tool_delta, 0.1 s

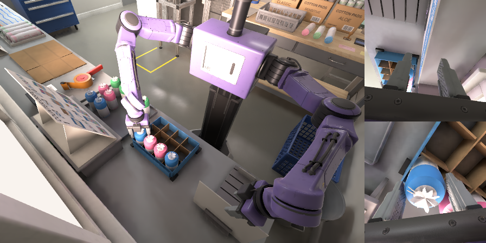R -168 707 496, 0 100 0, 100 0 9, 67. L 178 538 141, -25 95 21, -64 0 -77, 45. Base. Camera 808, 4 77 63, 100 -5 0

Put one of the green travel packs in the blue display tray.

R508500453500500500508 L500500500
